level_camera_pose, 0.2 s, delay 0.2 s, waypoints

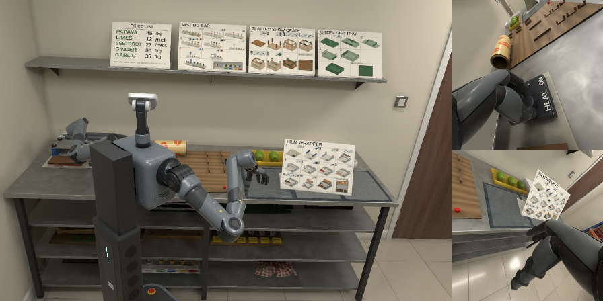R 193 931 1554, 0 100 1, 68 0 73, 96, tips 16 -10 123, 29 103 124, 6 104 125, -18 104 121. L -769 1072 2036, 0 100 1, -95 0 -31, 24, tips 17 -27 123, 25 -67 124, 6 -67 124, -14 -43 57. Base. Camera 1131, 2 43 90, 100 -6 0
R548733639500600501568500573096t500500500i500500500m500500500r500500500 L308768759500600501405500469024t500500500i500500500m500500500r500500500 B500500500

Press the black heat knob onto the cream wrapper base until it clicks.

R548733639500600500568500573095r500499501 L307767759500600500405500468009t504469488i499517495m500516494
